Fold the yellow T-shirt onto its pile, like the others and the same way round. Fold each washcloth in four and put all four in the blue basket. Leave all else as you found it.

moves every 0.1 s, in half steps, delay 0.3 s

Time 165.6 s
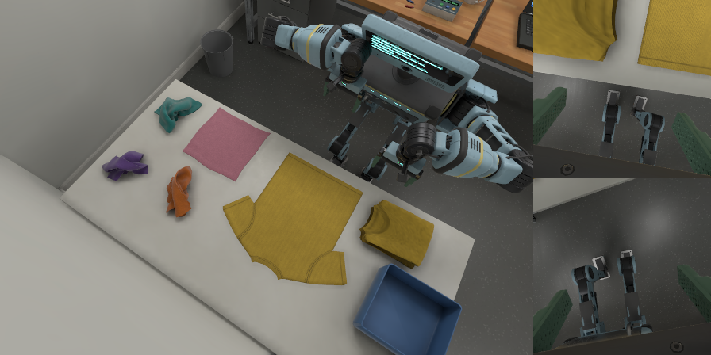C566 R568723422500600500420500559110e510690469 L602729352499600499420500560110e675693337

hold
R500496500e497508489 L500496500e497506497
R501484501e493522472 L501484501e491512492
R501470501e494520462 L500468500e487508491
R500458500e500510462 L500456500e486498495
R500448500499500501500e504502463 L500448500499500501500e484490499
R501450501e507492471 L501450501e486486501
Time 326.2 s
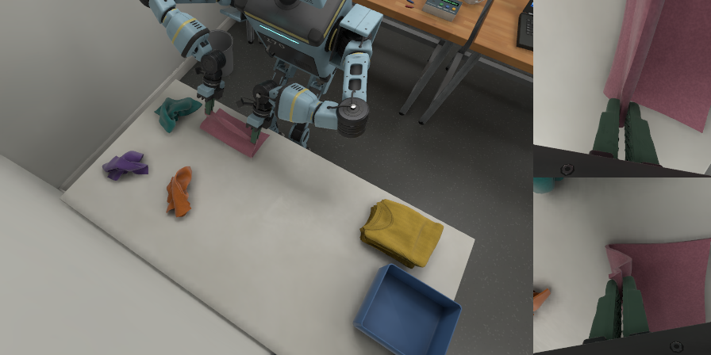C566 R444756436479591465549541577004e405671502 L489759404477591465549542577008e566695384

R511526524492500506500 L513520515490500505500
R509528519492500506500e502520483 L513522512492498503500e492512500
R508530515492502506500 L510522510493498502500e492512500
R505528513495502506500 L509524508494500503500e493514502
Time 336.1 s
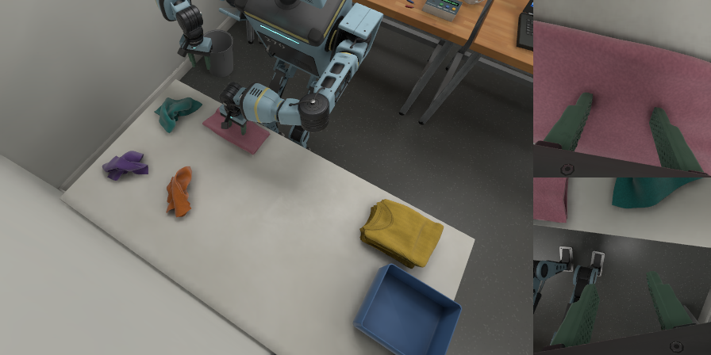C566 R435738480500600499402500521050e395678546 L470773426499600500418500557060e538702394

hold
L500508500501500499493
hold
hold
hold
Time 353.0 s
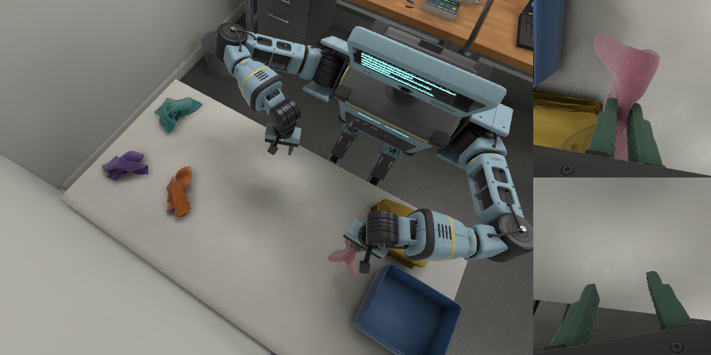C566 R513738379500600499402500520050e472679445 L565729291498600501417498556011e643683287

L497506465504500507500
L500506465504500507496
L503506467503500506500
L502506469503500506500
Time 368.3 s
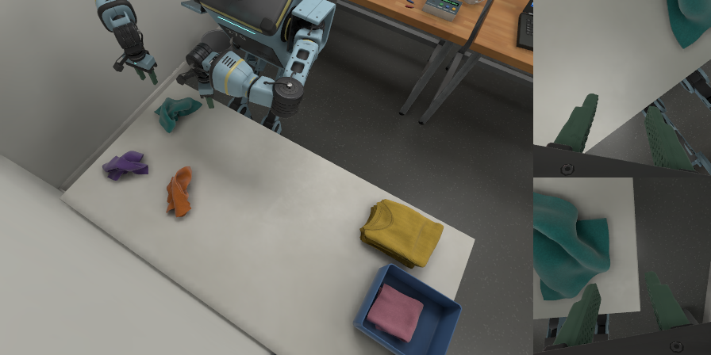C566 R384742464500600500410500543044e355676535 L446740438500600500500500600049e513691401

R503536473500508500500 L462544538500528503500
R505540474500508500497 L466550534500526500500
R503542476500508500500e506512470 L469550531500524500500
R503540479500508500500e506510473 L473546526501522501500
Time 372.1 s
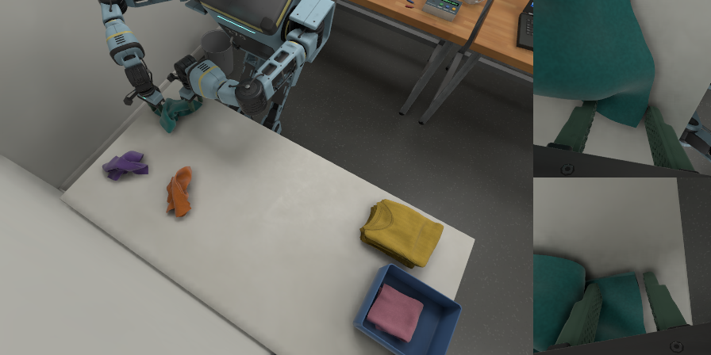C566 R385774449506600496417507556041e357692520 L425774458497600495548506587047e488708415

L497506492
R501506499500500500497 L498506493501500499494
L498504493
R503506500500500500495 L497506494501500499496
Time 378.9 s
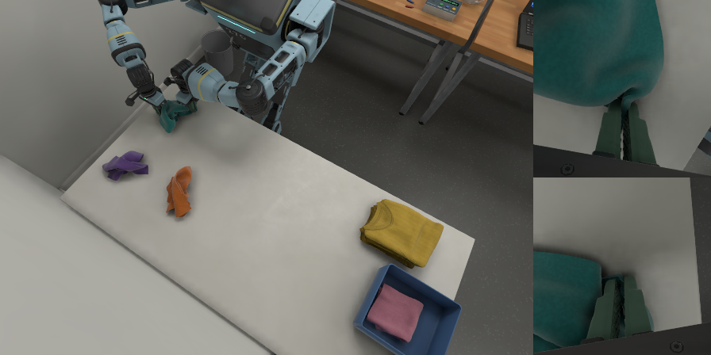C566 R387774448506600495417508556007e357692518 L422774453497600495548506587005e488709415

R501480501503512503500 L503480497501500499507
R501468501504516504500 L503468497503500497500
R501462501504518504500 L504462498503500497490
R501460501504518504500 L504458496503500497500
R503460503504520504500 L505458494504500498500
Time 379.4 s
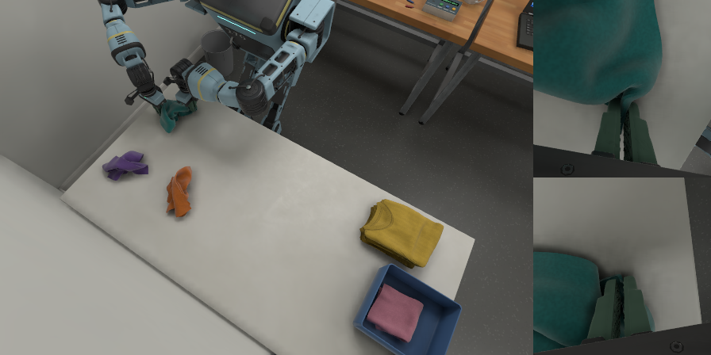C566 R387772448505600496420506560006e357691518 L422772453497600496548505587005e488708415

R503458503504524504500 L507460493504500498500
R506460503503526503500 L510460493503500497500
R506460503501526501500 L511460491
R506462503501528501500e504476501 L514462488501502499500
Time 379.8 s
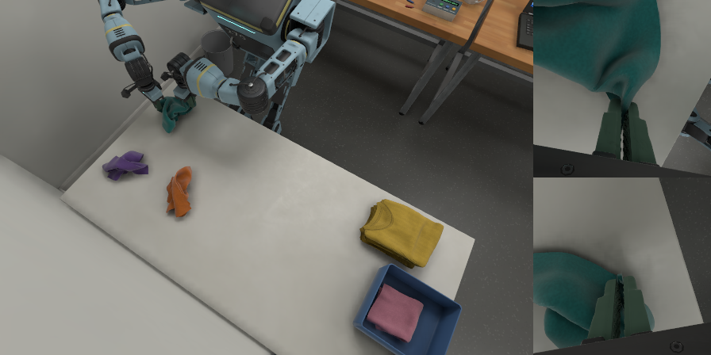C566 R388764449501600499429502570006e358687518 L423763452499600498549502587004e490704413

R507462501501530501500e506474500 L515462484
R510464501501530499500e504474504 L519464482
R510464501501530499500e504478504 L522464479500502500500e522476485
R510464504500532500500 L525464476e526476483
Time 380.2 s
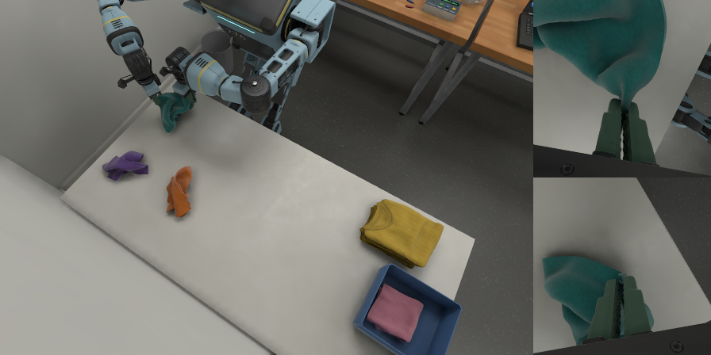C566 R389755449500600500445500583006e359682518 L425755450500600499549501587004e492700411

R511462502500534500500 L526464475501502499500e528476485
R513466501500534500500 L527466474501504499500e532484483
R514464499500532500500 L529464472e531484485
R516464501500532500500 L530462471500502500500e533482485
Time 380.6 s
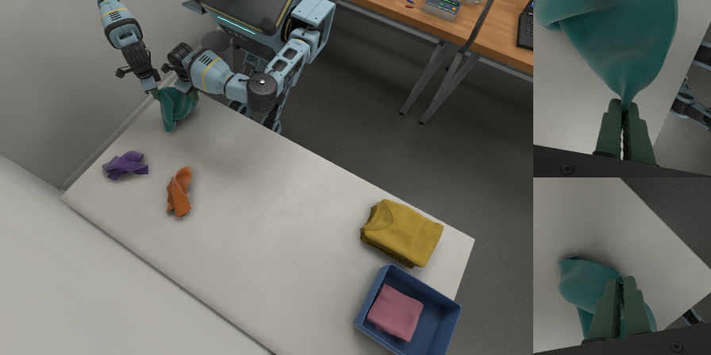C566 R391746450500600500466500594006e360676519 L430746445500600499550501586004e497694408

R516460501500532500500 L530460471e535478486
R517458499500532500490 L530458471500502500500
R518458495499532501500 L529458469499502501500
R522458494496530502500 L527458468497502500500
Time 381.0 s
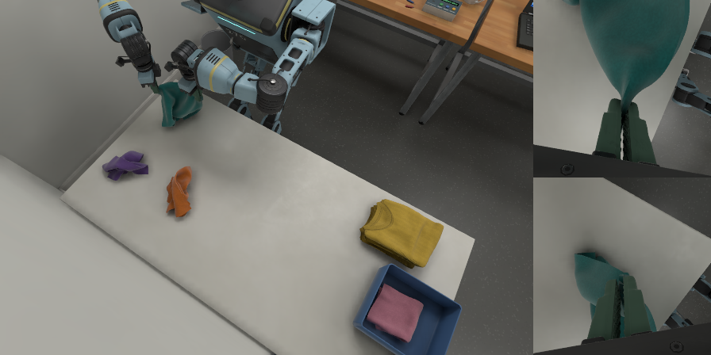C566 R394738450500600500491500600006e361672519 L436738439500600499552500585004e505691404

R527456492496530502500 L529456466496502502500
R528456491496528502500 L529458466496502502500
R531458488496528502500 L529458466
R531460488496526502500 L527460465497500500500
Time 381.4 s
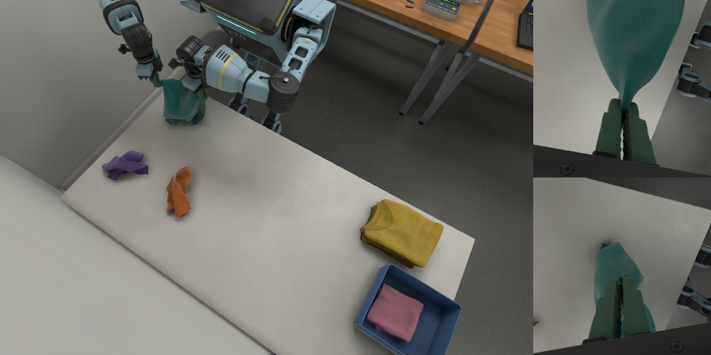C566 R398729449499600499514501599005e364666519 L443729432499600498553502585004e512686402

R529462486497524500500 L527462465496502502500
R529464486497524500500 L526462469497502503500e540468499
R529466486496522502500 L524466471497500503500e541456503
R528468488496518502500e515490484 L522468471496500502500
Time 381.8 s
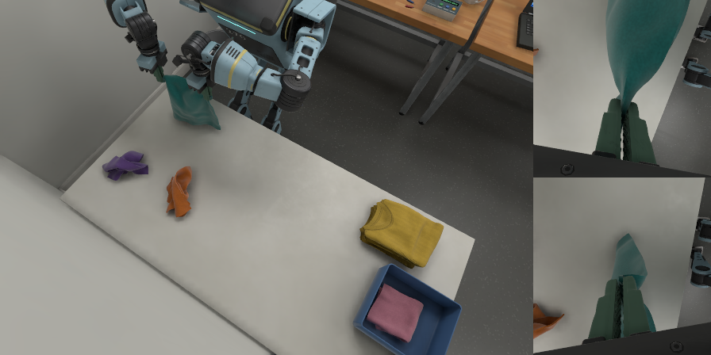C566 R405720447497600496534505594005e368660516 L449720425498600496554505584004e520682400

R524470489497516500500e511496485 L519472474
R519478491497516500500 L515476478499502501500
R513486495 L509486487
hold
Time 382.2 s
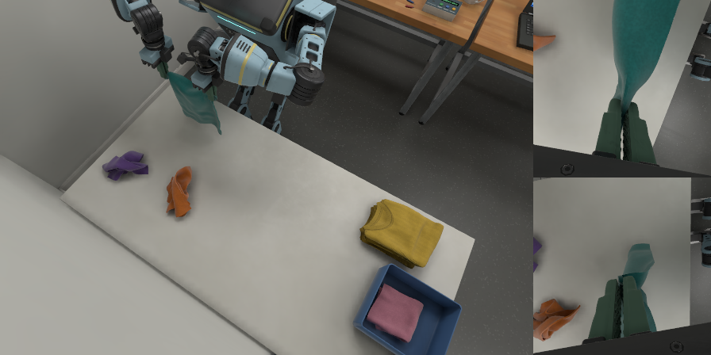C566 R411712444496600494549508587005e372656513 L455712418496600493554508584004e528675400

L500500500
hold
R499500499 L500500500
hold
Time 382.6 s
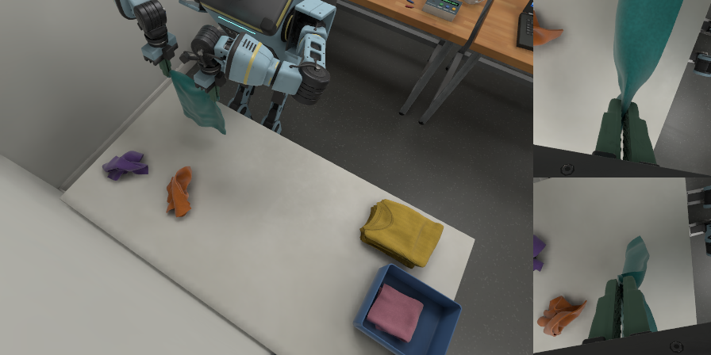C566 R414709443495600493555509583005e374655512 L457709415495600493555509583004e531674400

hold
hold
hold
hold
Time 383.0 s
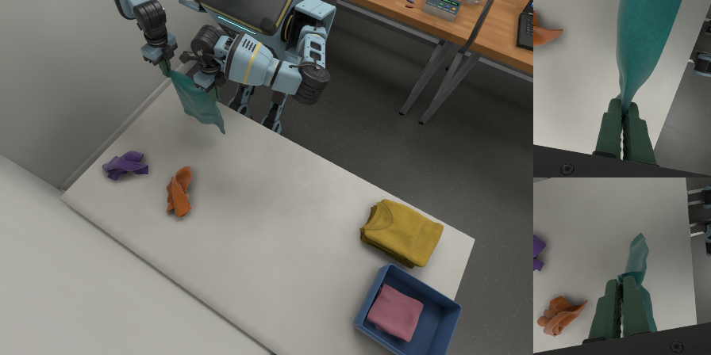C566 R414709443495600493555509583005e374655512 L457709415496600493555509583004e531674400

hold
hold
hold
hold
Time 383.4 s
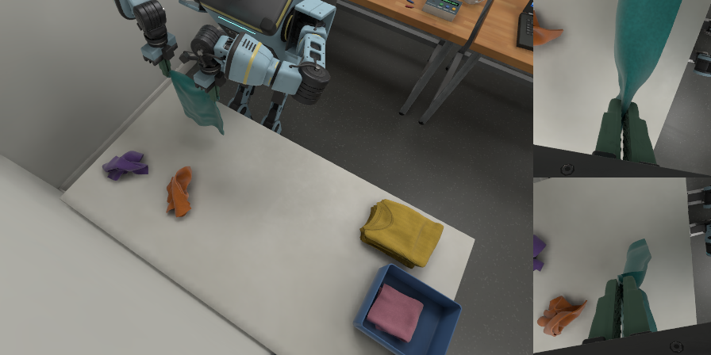C566 R414709443495600493555509583005e374655512 L457709415495600493555509583004e531674400

hold
hold
hold
hold
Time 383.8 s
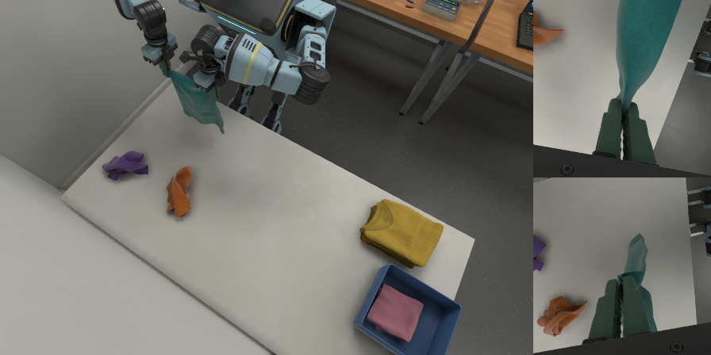C566 R414709443495600493555509583005e374655512 L457709415495600493555509583004e531674400

hold
hold
hold
hold
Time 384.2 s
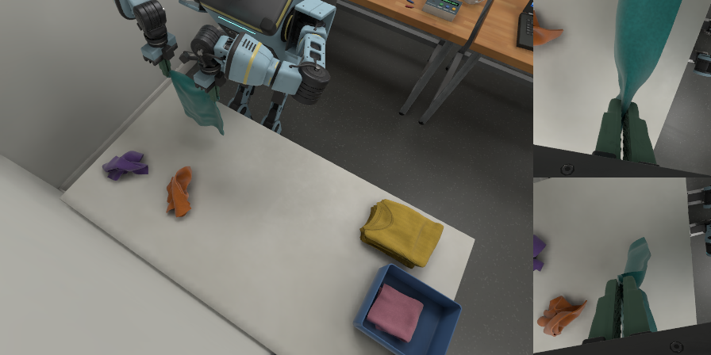C566 R414709443495600493555509583005e374655512 L457709415495600493555509583004e531674400

hold
hold
hold
hold
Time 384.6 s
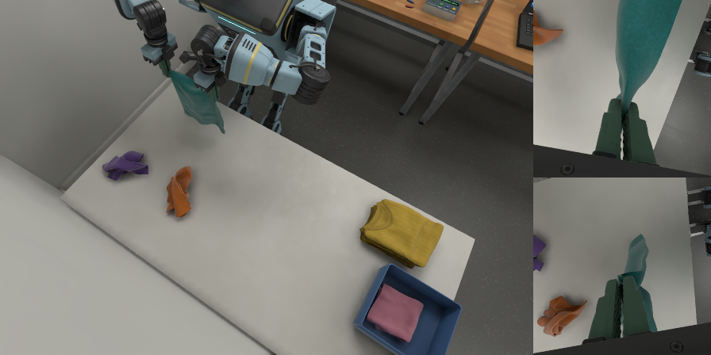C566 R414709443495600493555509583005e374655512 L457709415495600493555509583004e531674400

hold
hold
hold
hold
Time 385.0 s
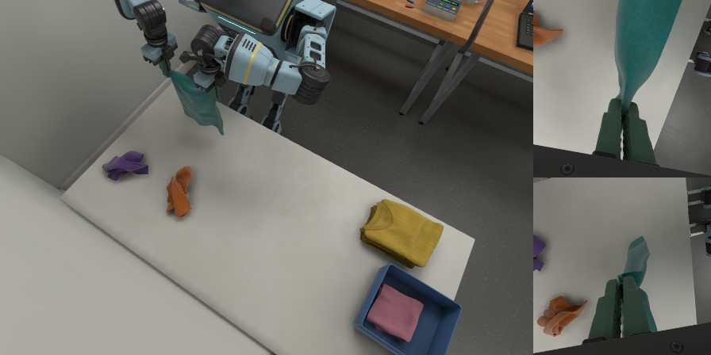C566 R414709443495600493555509583005e374655512 L457709415495600493555509583004e531674400

hold
hold
hold
hold
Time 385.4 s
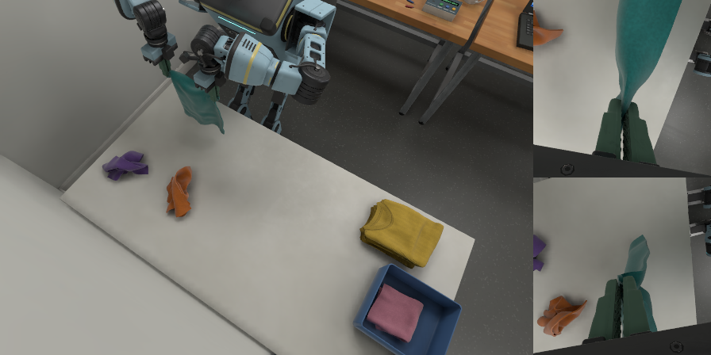C566 R414709443495600493555509583005e374655512 L457709415495600493555509583004e531674400

hold
hold
hold
hold
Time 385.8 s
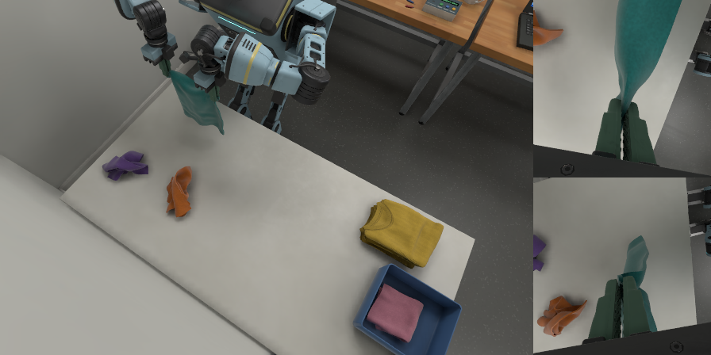C566 R414709443495600493555509583005e374655512 L457709415495600493555509583004e531674400

hold
hold
hold
hold
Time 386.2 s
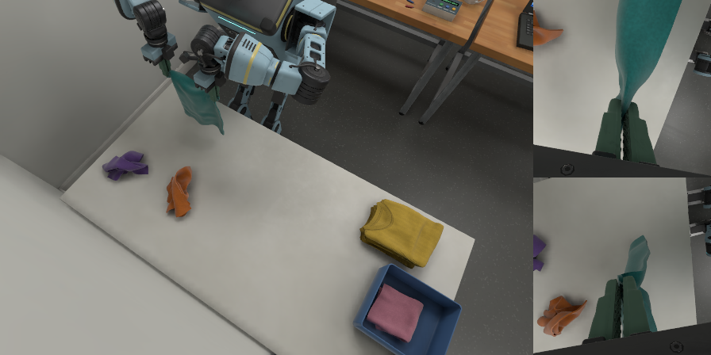C566 R414709443495600493555509583005e374655512 L457709415495600493555509583004e531674400

hold
hold
hold
hold
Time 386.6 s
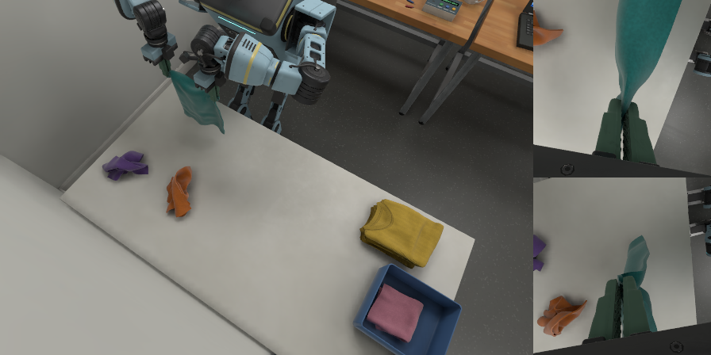C566 R414709443495600493555509583005e374655512 L457709415495600493555509583004e531674400

hold
hold
hold
hold
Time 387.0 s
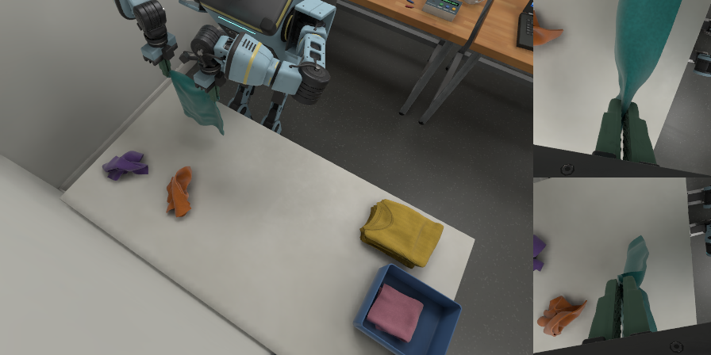C566 R414709443495600493555509583005e374655512 L457709415495600493555509583004e531674400

hold
hold
hold
B500502500
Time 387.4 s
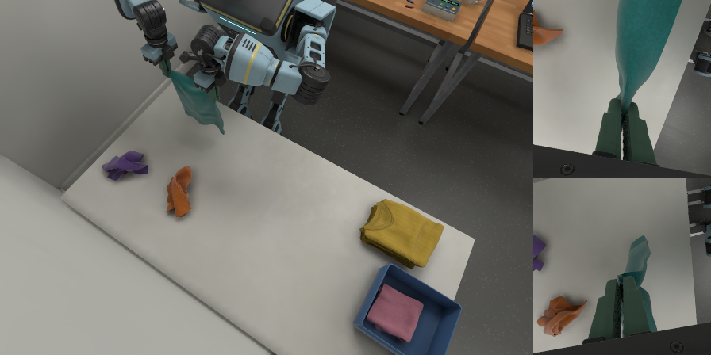C566 R414709443495600493555509583005e374655512 L457709415495600493555509583004e531674400

B501505500
B501509500
B501511500
B502514499
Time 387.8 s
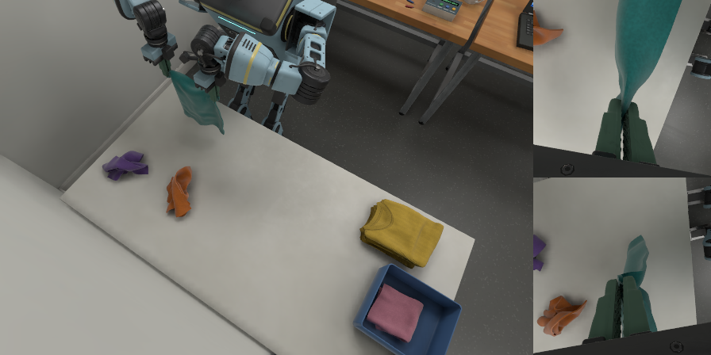C566 R414709443495600493555509583005e374655511 L457709415496600492555509583004e531674400

B502516499
B502519500
B502521500
B503523499
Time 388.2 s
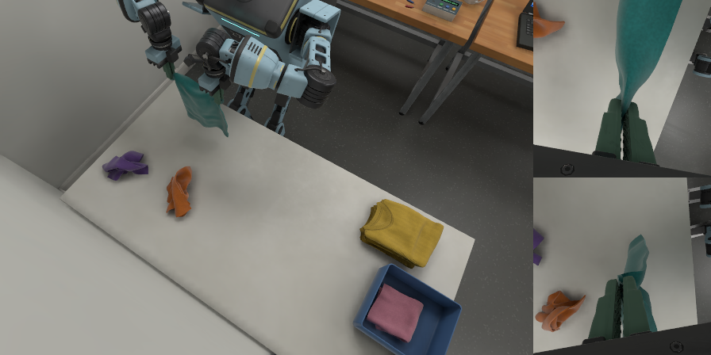C566 R418709439495600493555509583005e377655508 L461709411495600492555509583004e535674397

B503525499
B503528499
B504530499
B504531499
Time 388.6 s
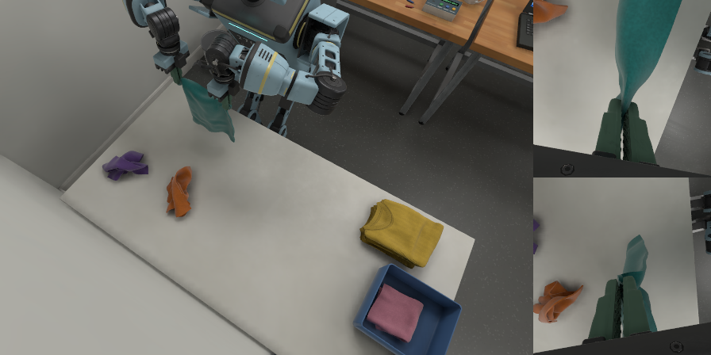C566 R426709433495600493555509583005e384655503 L468709405495600492555509583004e542674391

B504533500
B504534500
B504535499
B504537499
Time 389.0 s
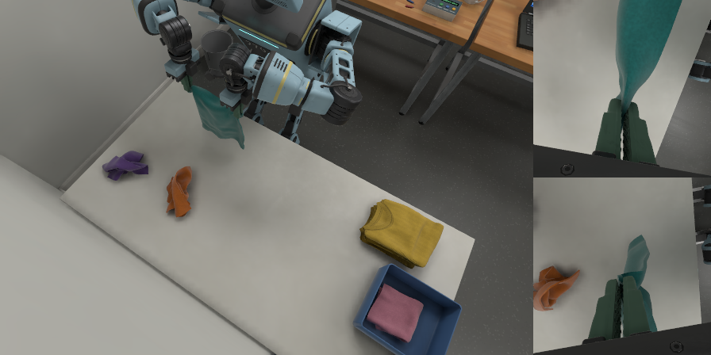C566 R436709425495600493555509583005e394655495 L478709397495600493555509583004e551674382

B505538499
B505538499
B505539499
B504539499
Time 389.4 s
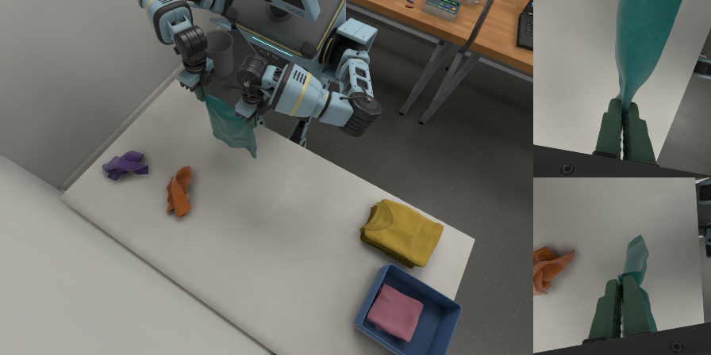C566 R448709415495600493555509583005e406655485 L490709386495600493556509583004e563674372

B504539499
B505539499
B505539499
B505539499
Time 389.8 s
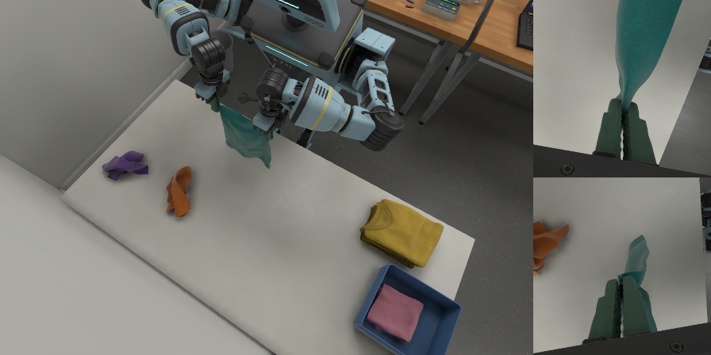C566 R461709404495600493555509583005e419655474 L503709375495600493556509583004e576674361

B505538499
B504537499
B504536499
B504535499
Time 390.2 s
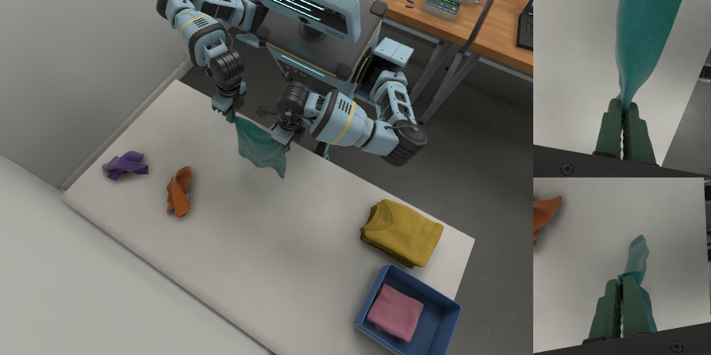C566 R473709392495600493556509583005e432655463 L516709364495600493556509582004e588674349

B504534499
B504532499
B504530499
B503528499
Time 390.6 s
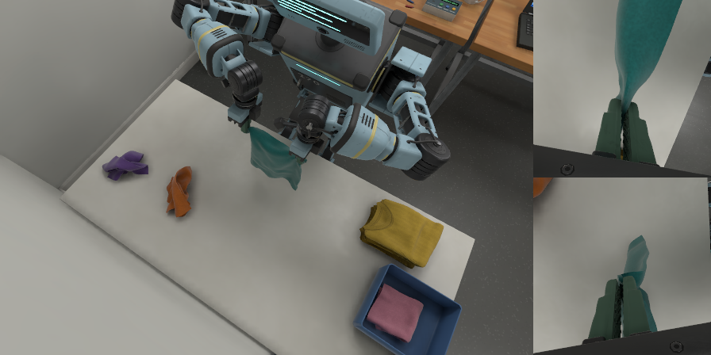C566 R485709382495600493556509582005e445655453 L527709354495600493556509582004e600674338

B503527500
B503525500
B503522499
B502519499
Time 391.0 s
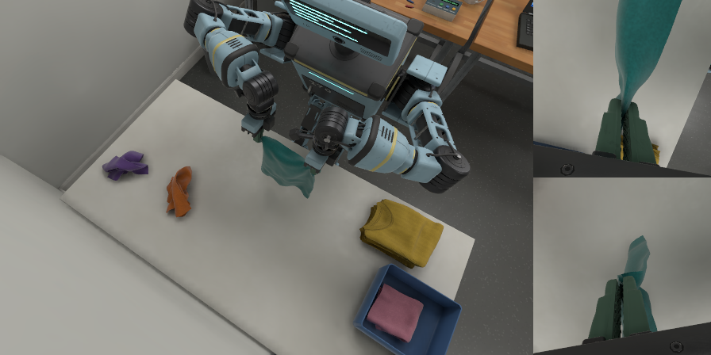C566 R495709374495600493556509582005e455655444 L537709345495600493557509582004e610674329

B502517500
B502515500
B501512500
B501509500
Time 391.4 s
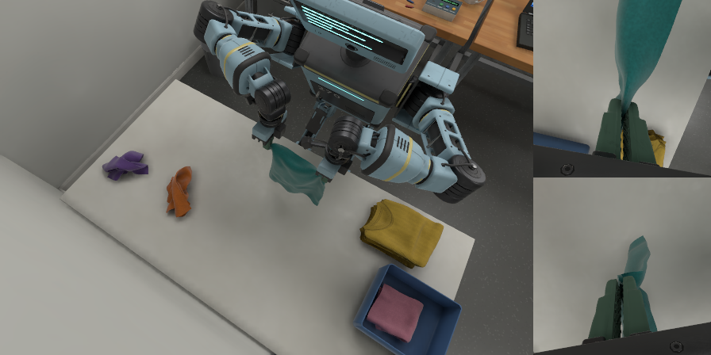C566 R502709368495600493556509582005e462655438 L544709339495600493557509582004e617674323

B501507500
hold
hold
hold
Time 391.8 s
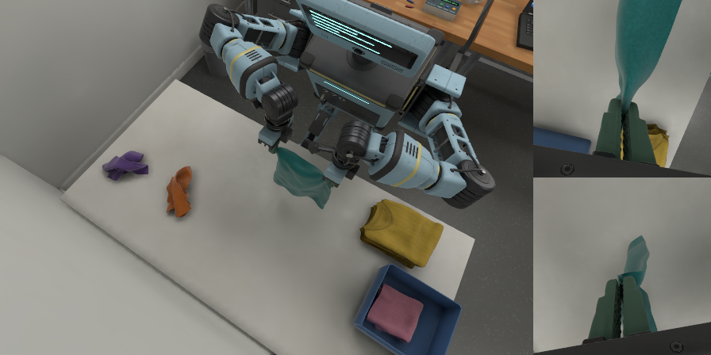C566 R506709364495600493556509582005e466655434 L548709336495600493557509582004e621674319

hold
hold
hold
hold
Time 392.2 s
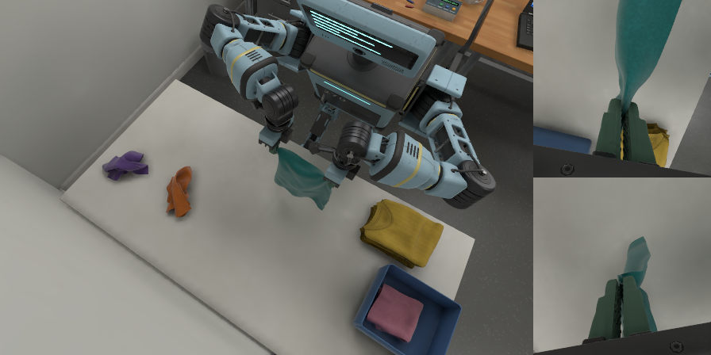C566 R506709364495600493556509582005e467655434 L548709335495600493557509582004e622674318

hold
hold
hold
hold
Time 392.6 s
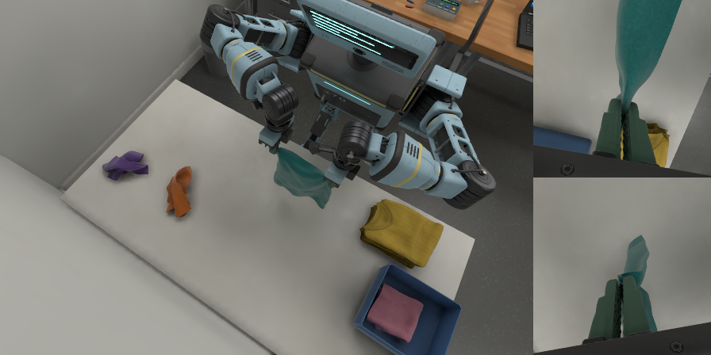C566 R506709364495600493556509582005e467655434 L548709335495600493557509582004e622674319

hold
hold
hold
hold
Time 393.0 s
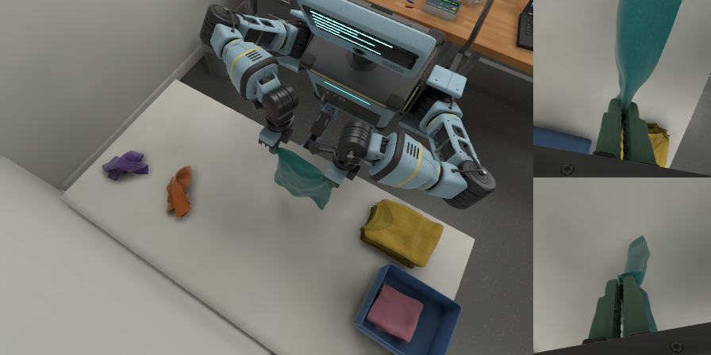C566 R506709364495600493556509582005e467655434 L548709335495600493557509582004e622674318

hold
hold
hold
hold
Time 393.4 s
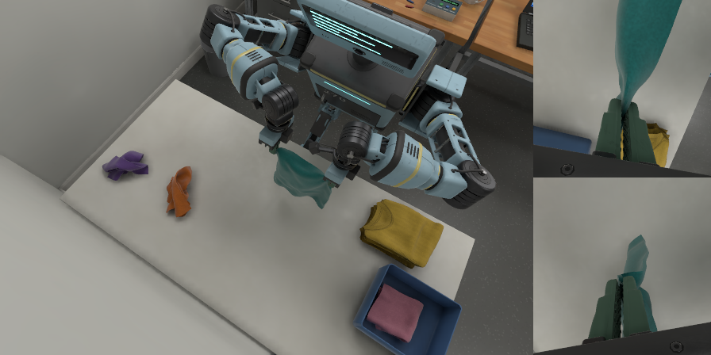C566 R506709364495600493556509582005e467655434 L548709335495600493557509582004e622674318

hold
hold
hold
hold
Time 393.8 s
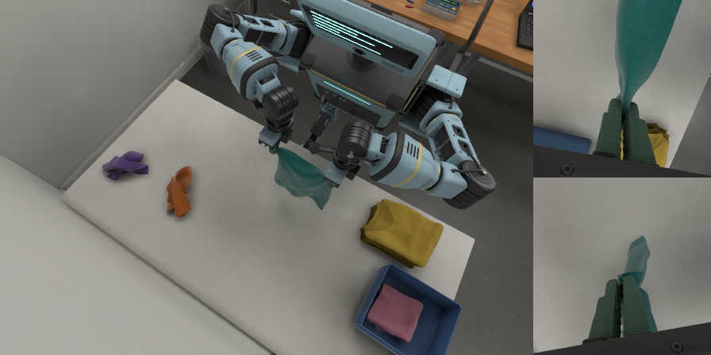C566 R506709364495600493556509582005e467655434 L548709335495600493557509582004e622674318

hold
hold
hold
hold
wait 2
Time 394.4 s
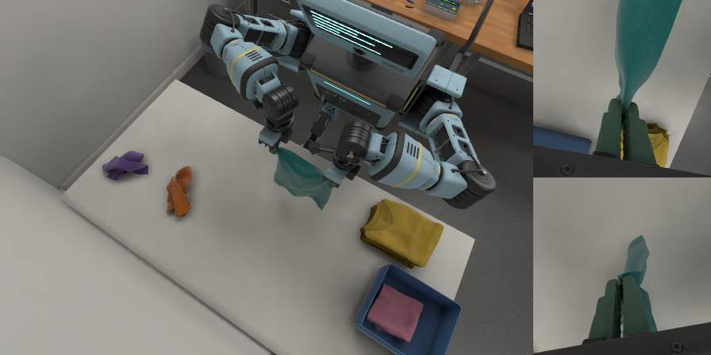C566 R506709364495600493556509582005e467655434 L548709335495600493557509582004e622674318

R514500524500500500509e489512506 L515500522500500500509
R527500544501500499508e481516515 L531500543500500500508
R530500553 L536500550501500499500
R529502548501500499505 L533500547501500499506
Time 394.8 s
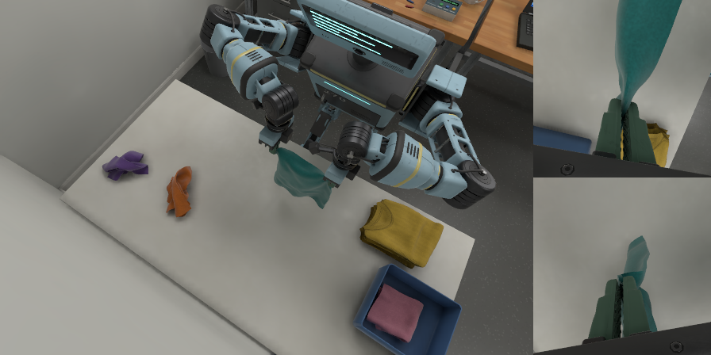C566 R506709365495600493556509582006e467655434 L548709336495600493557509582005e622674318

R526504543e492504512 L530504541501500499500
R524504539501500499490e489514506 L528504537504500498490
R521504536e490512505 L524504533
R517504532503500500500e495504506 L521504530
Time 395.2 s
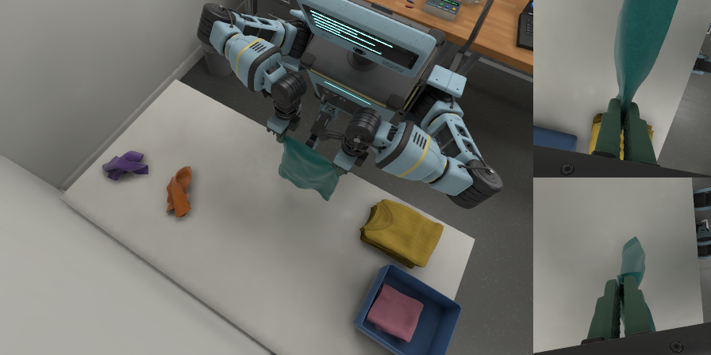C566 R513709376495600493556508582006e464656437 L556709346495600493557509582005e625673318

R514506526504500498500e497500506 L518506525501500499500
R511508521 L513508518
R508508512501500499500 L509508511501500499500
R503508506501500499500 L503510506503498500500
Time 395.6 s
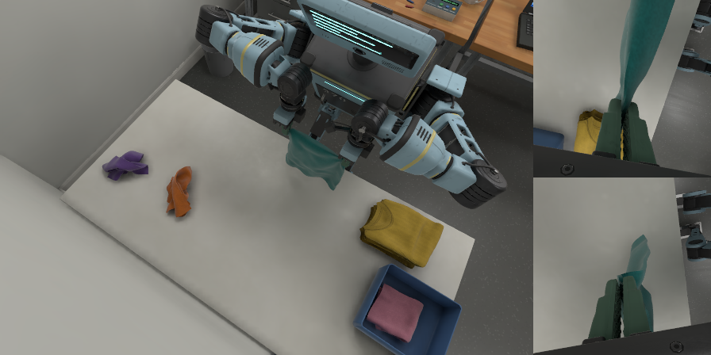C566 R517710383496600494556507583005e462658439 L561710353496600494556507582004e628673318

R497516494503500497500 L497518494504500498500
R488524483506500497500 L489524482504500496500
R479530472506500497500 L481530471504500496500
R475534466503500497500 L478536465
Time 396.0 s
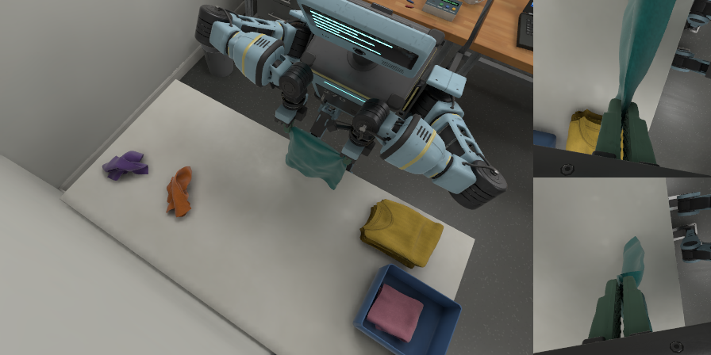C566 R518712385497600496556505583005e462658439 L562712355497600496556505583004e628674318

R475536466503500497500 L477538463504500498500
R476536467 L477534463e498518496
R478534465 L478532465
R476532467 L478532468
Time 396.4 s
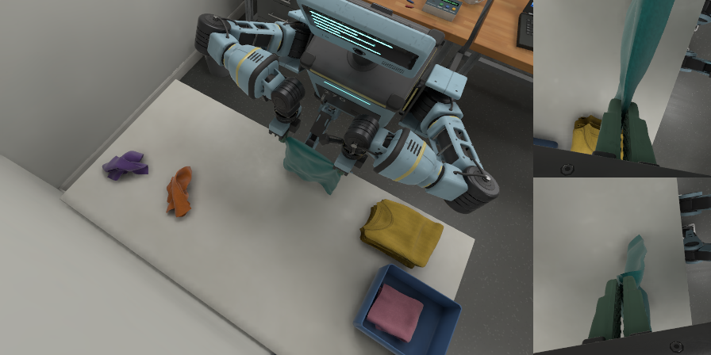C566 R514719379500600499556501583005e460663436 L558719349499600499556501583004e627679317

R476532467e502512486 L479532467
R476532467 L478530465
R478532468 L478532465
R476530467 L479532467
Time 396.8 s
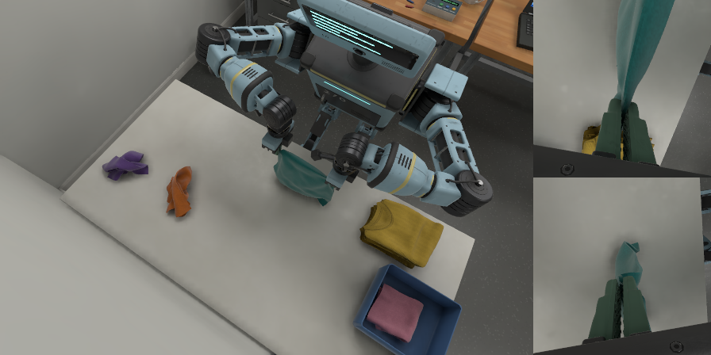C566 R508726372500600500556500583005e460669433 L553727341500600500556500583004e625683316

R476530467 L478530468
R478530468 L478530468
R479532467 L479532467
R479530467 L479530467
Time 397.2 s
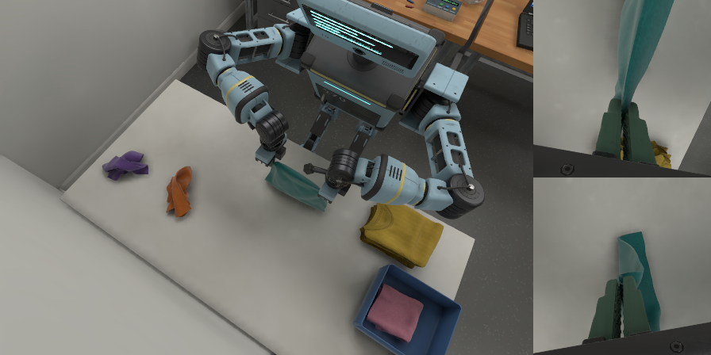C566 R503733364500600500556500583005e460672429 L548733334500600500556500583004e623687316

R478530468 L479530467
R478530468 L478530468
R478530471 L479530470
R479528470 L479530470e483508503
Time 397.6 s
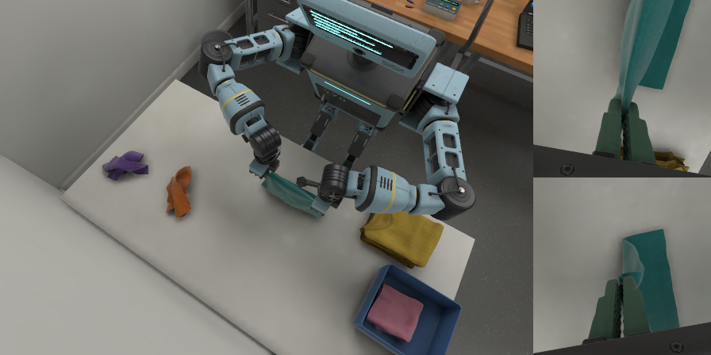C566 R499740357500600500556500583005e461677425 L544740327500600500556500583004e620691316

R481528471 L481528471
R481528471 L481528471
R479530472501500501500 L482530472
R479526472 L482526472
